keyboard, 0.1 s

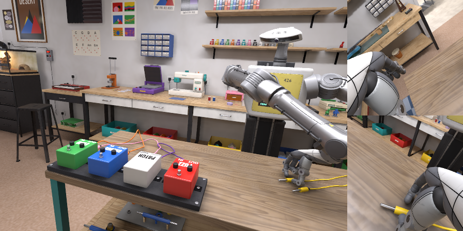R 427 375 606, -31 95 -2, -4 0 100, 12, tips 16 31 122, 18 71 124, 7 47 80, -11 44 71. L 770 95 507, 0 100 0, 32 0 95, 104, tips 9 10 133, 25 -112 135, 6 -113 135, -11 -113 131. Base. Camera 382, 1 26 96, 100 -5 0

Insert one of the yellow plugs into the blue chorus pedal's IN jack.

R> x1
